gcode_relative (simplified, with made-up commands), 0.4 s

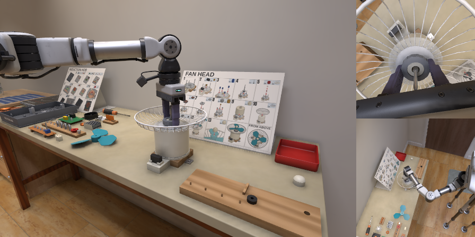R 798 24 935, 0 0 -100, 47 88 0, 51. Base. Camera 314 -320 1140, 79 52 -32, 54 -84 -3

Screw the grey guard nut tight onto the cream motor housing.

G91 G1 X-0.1 Y0.1 Z0.8 A0.1 B0.0 C-1.6 S66.2
